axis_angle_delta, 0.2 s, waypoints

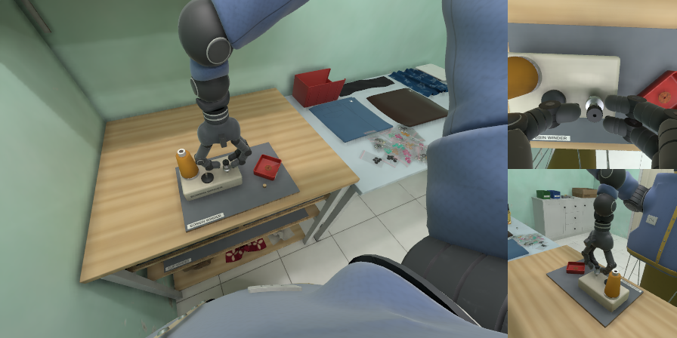R 525 -21 93, 0 0 -100, 11 -99 0, 28, tips 0 -26 158, 15 24 160, -15 25 160. Camera 130 -21 546, 61 -14 -78, -23 -97 0

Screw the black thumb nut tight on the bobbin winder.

position: -0.1 -0.2 0.0; rotation: 0.00 0.00 1.00 24.0; gripper: 2.8; thumb: 0.0 0.0 0.0; index: 0.0 0.1 0.0; middle: 0.0 0.0 0.0
